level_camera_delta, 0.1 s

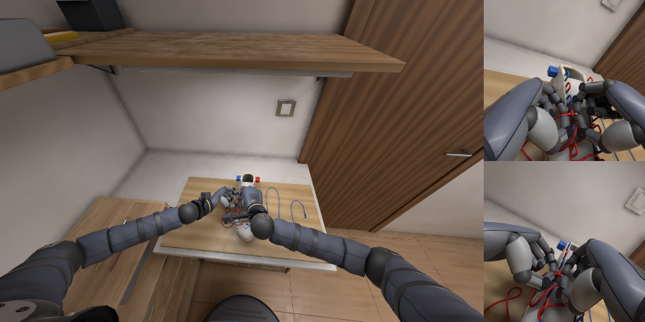R 3 595 376, -23 88 40, 2 -41 91, 0, tips 18 37 106, 19 52 108, 6 44 68, -10 40 60, -22 40 55. L -10 603 375, 88 47 0, 1 -4 -100, 0, tips 17 -36 106, 19 -53 108, 7 -44 66, -10 -42 59, -22 -41 53. Base. Camera 1560, 0 70 71, 100 0 0

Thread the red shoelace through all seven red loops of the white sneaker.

R500500500t500502499i500498499m500500499r499501499l500500499 L500500500t500502500i500498500m500500500r500500500l500500500 B500500500
